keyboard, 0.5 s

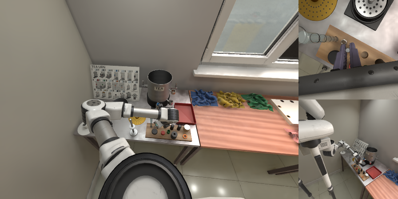R 64 665 376, -23 91 33, 82 0 57, 8. Base. Camera 743, 0 74 67, 100 0 0

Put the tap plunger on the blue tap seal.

> d4 r86 w65 q5 x3
